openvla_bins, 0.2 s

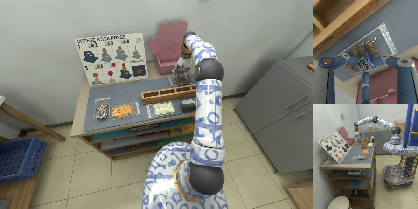R 175 -203 853, -1 58 82, -62 -64 45, 36, tips 0 -26 133, 21 12 132, -24 15 132. Base. Camera 1438, 0 -58 -82

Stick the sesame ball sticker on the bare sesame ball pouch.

126 134 132 128 128 128 64 128 128 128 129 129 129 127 129 129 128 128 128
